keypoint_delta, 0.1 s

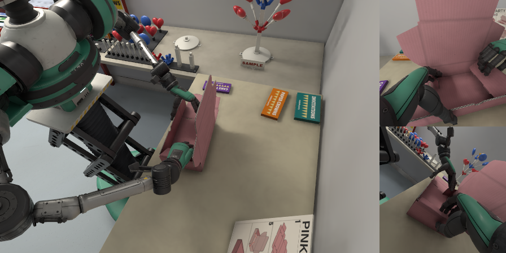R -107 711 398, 8 97 24, 26 -26 93, 29, tips 16 27 124, 21 70 125, 4 73 125, -13 69 122, -27 69 109. L -90 710 585, -3 81 -58, -98 10 18, 96, tips 15 16 121, 21 -108 123, 6 -112 123, -15 -105 122, -28 -103 103. Base. Camera 773, -9 79 61, 99 11 0

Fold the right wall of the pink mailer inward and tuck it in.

R503509512495498486489513463t500503499i500496500m500500500r500500500l500500500 L501501499499499501499499500t500498501i500500500m497503500r503500500l500499499 B500500500
